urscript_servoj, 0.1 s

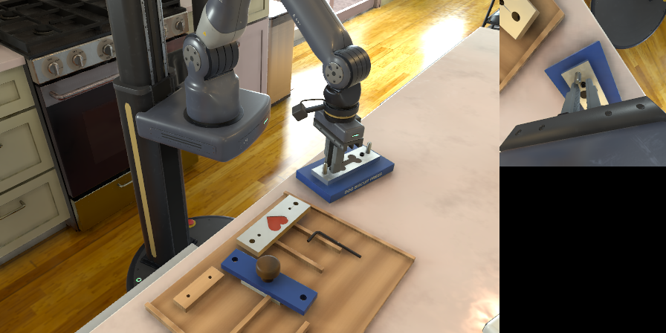R joints 19 31 99 1 50 -72, 437 -127 52, 0 1 -100, -80 61 1, 14. Torso joints 529. Base. Camera 630 -897 609, -37 72 -59, 89 46 0
servoj([0.3290, 0.5450, 1.7338, 0.0107, 0.8681, -1.2557])
rq_move(223)
set_torso([0.529])
set_base([0.000, 0.000, 0.0000])

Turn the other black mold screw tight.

servoj([0.3323, 0.5454, 1.7349, 0.0151, 0.8657, -1.7331])
